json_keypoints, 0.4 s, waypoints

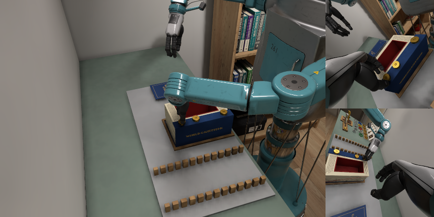R 479 -174 282, 0 0 -100, 66 75 0, 35, tips 15 22 124, 24 72 126, 6 72 125. L 534 54 150, 0 0 -100, 27 96 0, 32, tips 16 -23 124, 24 -71 126, 6 -70 125. Base. Camera 756 698 748, -18 -75 -64, -96 28 -5
{"right": {"points": [479.5, -174.3, 401.7, 461.1, -195.1, 281.7, 497.6, -153.8, 281.7], "thumb": [14.8, 21.8, 124.2], "index": [23.7, 72.2, 125.7], "middle": [6.2, 71.7, 125.5]}, "left": {"points": [534.5, 53.9, 269.5, 541.0, 78.9, 149.5, 527.0, 28.9, 149.6], "thumb": [16.5, -23.4, 124.3], "index": [24.2, -70.6, 125.7], "middle": [5.7, -70.0, 125.4]}, "base": [0.0, 0.0, 0.000]}

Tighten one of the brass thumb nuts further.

{"right": {"points": [479.6, -125.1, 379.1, 468.1, -150.5, 259.2, 490.8, -100.5, 259.0], "thumb": [14.2, 21.9, 124.1], "index": [24.4, 72.4, 125.7], "middle": [6.2, 71.8, 125.4]}, "left": {"points": [527.9, 78.4, 302.4, 529.6, 105.9, 182.4, 525.4, 50.8, 182.4], "thumb": [15.3, -21.4, 124.3], "index": [23.8, -71.5, 125.7], "middle": [6.6, -72.0, 125.4]}, "base": [-0.3, 0.3, 0.001]}
